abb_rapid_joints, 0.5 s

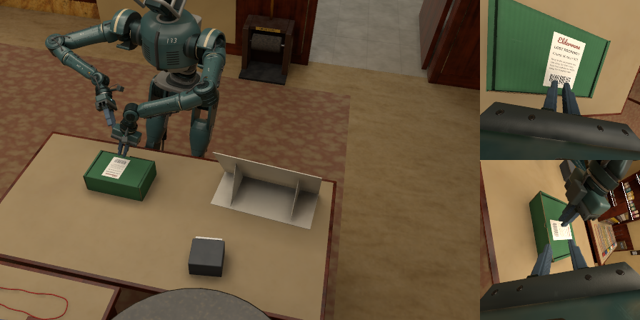R joints 73 58 -95 132 21 -38 -10, 448 -79 185, 64 58 -51, 58 8 81, 32. L joints 92 21 -104 86 -96 58 -104, 540 19 132, 24 -23 -94, 12 -96 27, 11. Torso joints 419. Base. Camera 1607 935 1470, -65 -24 -72, -37 93 2
T_ROB_R: MoveAbsJ [73.1,58.1,-94.9,131.6,20.9,-37.9,-9.6], vmax, fine, tool0;
T_ROB_R: g_MoveTo 32.3;
T_ROB_L: MoveAbsJ [91.7,21.1,-104.5,86.3,-95.5,58.1,-103.6], vmax, fine, tool0;
T_ROB_L: g_MoveTo 10.9;
Set_torso [419.4];
Set_base [0.0,0.0,0.0];

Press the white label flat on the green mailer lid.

T_ROB_R: MoveAbsJ [78.7,62.6,-94.9,135.8,28.4,-38.3,-12.6], vmax, fine, tool0;
T_ROB_R: g_MoveTo 49.9;
T_ROB_L: MoveAbsJ [99.8,34.1,-103.6,99.9,-90.8,63.0,-104.8], vmax, fine, tool0;
T_ROB_L: g_MoveTo 50.4;
Set_torso [418.5];
Set_base [0.0,0.1,0.0];
